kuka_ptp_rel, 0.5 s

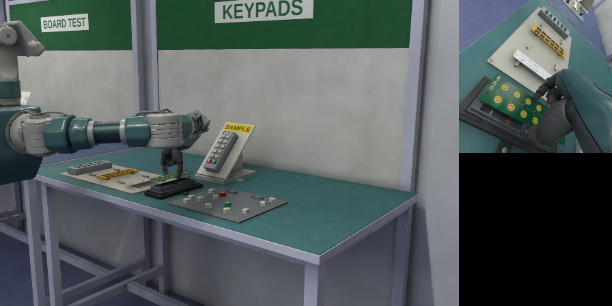R joints 96 58 -100 89 129 -68 -67, 528 -189 885, -1 3 -100, 0 100 3, 30, tips 15 14 124, 15 75 126, 7 45 63, -10 42 56, -22 41 51. Torso joints 580. Base. Camera -648 -1428 1300, 76 63 -20, 64 -77 0

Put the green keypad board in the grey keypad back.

PTP_REL {A1 -0.65, A2 0.25, A3 0.14, A4 -0.57, A5 -0.03, A6 -0.14, A7 -0.92}
GRIP(15.2)
SET_thumb({thumb_x 1.2, thumb_y -0.6, thumb_z 0.1})
SET_ring({ring_x -0.9, ring_y 0.8, ring_z 0.4})
SET_little({little_x -0.6, little_y 0.8, little_z -1.2})
SET_torso({t1 -1.1})
